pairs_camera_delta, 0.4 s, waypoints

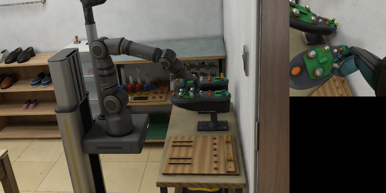R 212 -16 1558, 10 92 38, 95 -19 23, 19, tips 12 23 104, 20 55 105, 6 55 106. Base. Camera 790, -11 -92 -38

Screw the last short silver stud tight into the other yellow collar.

position x=+2 y=+2 z=-1 rotation rx=-5.7 ry=-51.6 rz=-21.8 grip=-9 thumb thumb_x=+0 thumb_y=+5 thumb_z=+0 index index_x=+0 index_y=-4 index_z=+0 middle middle_x=+0 middle_y=-6 middle_z=-1 | base forward=+0 left=+0 turn_left=+0.0
